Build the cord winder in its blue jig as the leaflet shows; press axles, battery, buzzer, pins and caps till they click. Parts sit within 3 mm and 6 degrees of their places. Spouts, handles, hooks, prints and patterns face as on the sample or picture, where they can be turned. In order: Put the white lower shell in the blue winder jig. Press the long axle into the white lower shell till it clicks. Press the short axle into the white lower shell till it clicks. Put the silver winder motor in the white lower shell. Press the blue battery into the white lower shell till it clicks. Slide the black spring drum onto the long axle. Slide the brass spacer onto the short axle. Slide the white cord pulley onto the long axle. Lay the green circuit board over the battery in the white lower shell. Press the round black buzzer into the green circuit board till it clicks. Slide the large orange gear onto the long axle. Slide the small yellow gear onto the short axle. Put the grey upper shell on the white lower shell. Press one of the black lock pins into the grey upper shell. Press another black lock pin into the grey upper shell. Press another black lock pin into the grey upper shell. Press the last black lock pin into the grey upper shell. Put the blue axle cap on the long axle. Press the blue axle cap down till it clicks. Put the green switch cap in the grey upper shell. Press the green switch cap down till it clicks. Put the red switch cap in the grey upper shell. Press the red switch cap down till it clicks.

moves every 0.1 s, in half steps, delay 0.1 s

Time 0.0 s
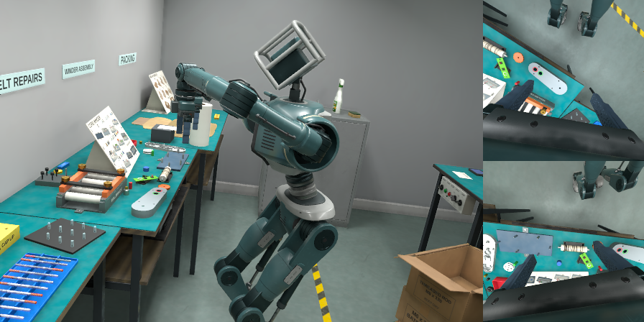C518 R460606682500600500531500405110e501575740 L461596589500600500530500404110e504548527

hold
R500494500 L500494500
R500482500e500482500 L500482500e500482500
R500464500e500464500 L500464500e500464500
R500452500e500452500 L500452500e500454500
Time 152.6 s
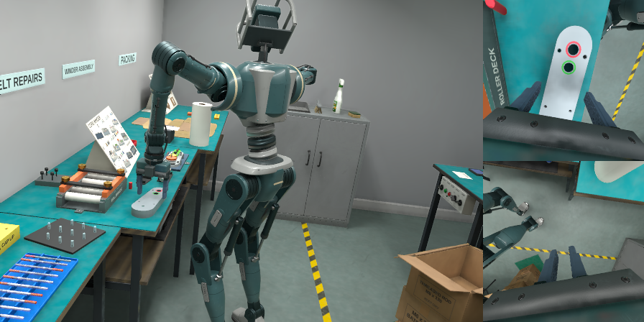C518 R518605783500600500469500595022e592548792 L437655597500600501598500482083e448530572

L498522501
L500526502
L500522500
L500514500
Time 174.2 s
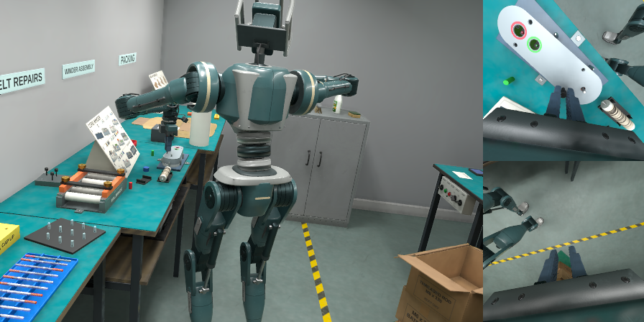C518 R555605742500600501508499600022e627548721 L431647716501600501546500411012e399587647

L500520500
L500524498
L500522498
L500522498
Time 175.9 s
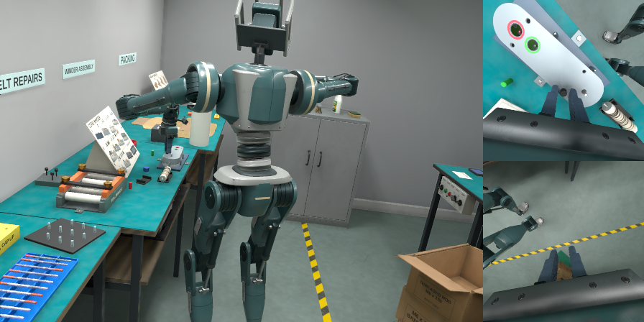C518 R555605742500600501508500600022e627548721 L431648716501600500546500411022e400588647

L469448482
L450444467
L436440458500502500500
L426440451
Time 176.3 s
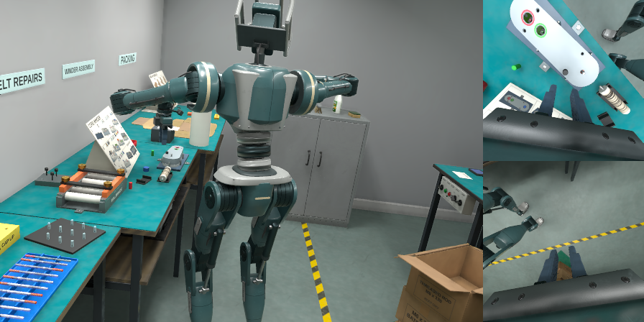C518 R555605742500600500508500600022e627548721 L423636711500600501546500411028e396582642

L424442450498502500500
L422444448498502500500
L422446448500502500500
L422448448500502500500
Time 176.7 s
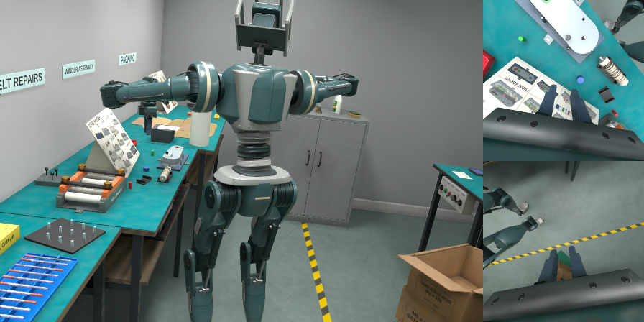C518 R555605742500600500508500600022e627548721 L407624700501600500545500411028e390573628

L422448448
L420448447500502500500
L421450445
L419452445498502501500
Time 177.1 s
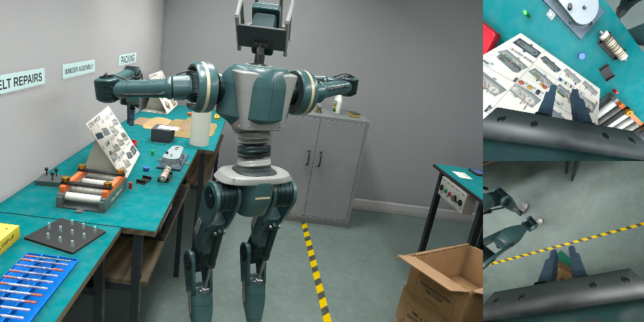C518 R555605742500600500508500600022e627548721 L390613689501600501543501410028e389566614

L419454445498502501500
L419460443500502500500
L418466441500502500500
L414474438500502500500
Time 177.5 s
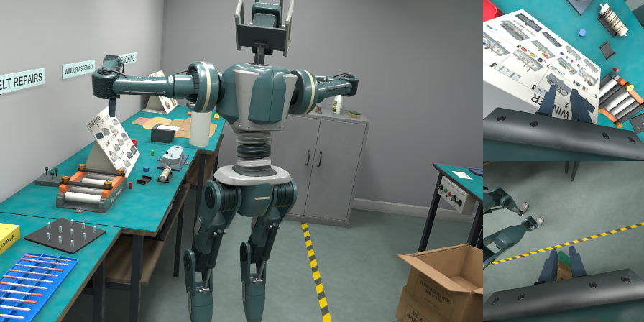C518 R555605742500600500508500600022e627548721 L373604676501600500542500409028e390560605

L415484436500504500500
L417498434
L419514435500502502500
L424532434500504502500
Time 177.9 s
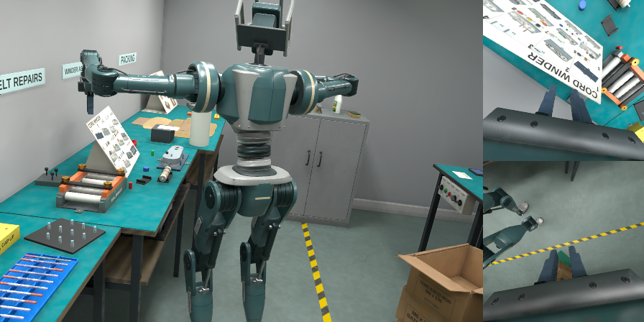C518 R555605742500600500508500600022e627548721 L355601663501600501540500408028e392557598

L429550435
L439564438500504502500
L450574442500504502500
L458582444500506500500
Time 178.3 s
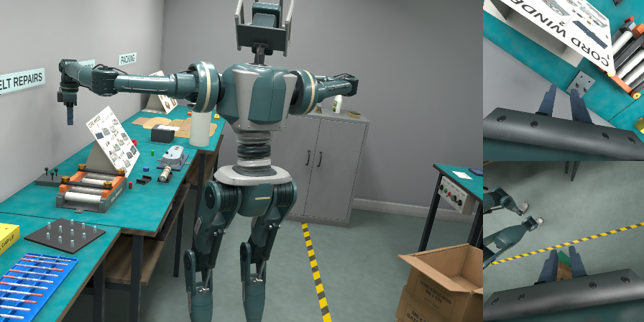C518 R555605742500600501508500600022e627548721 L341613649500600500537500407028e393557595

L464586446500506500500
L469590449500506500500
L474592454500504502500
L479590460500504502500
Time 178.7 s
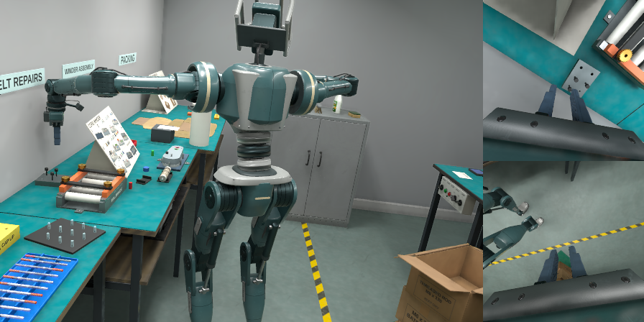C518 R555605742500600501508500600022e628548721 L334632638501600500533500406028e393558595

L485584468500504500500
L491566479500504500500
L497546489
L499524496
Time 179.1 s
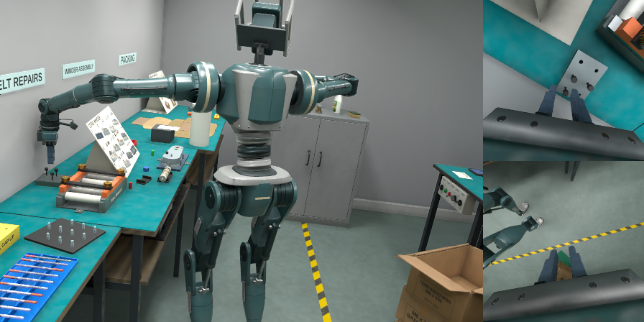C518 R555605742500600500508500600022e628548721 L331648632501600500531500405028e392563598

hold
hold
hold
L492504492
L485512486
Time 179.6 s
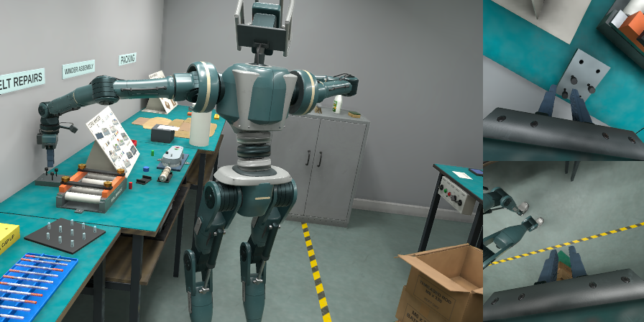C518 R555605742500600500508500600022e627548721 L331650632501600500531500405028e392565599

L488520489
L495522495
L499514498
L500506500498500500481
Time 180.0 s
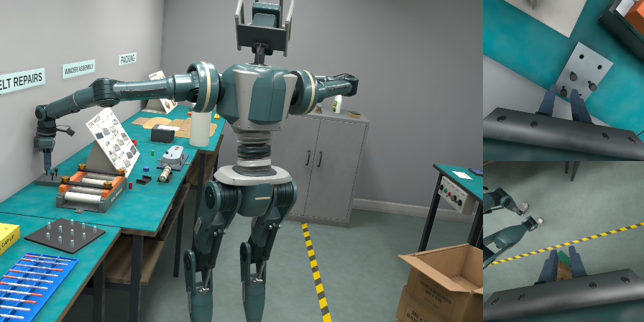C518 R555605742500600500508500600022e627548721 L329653629500600500531500405028e392567601

hold
L500500500500500500500
hold
hold
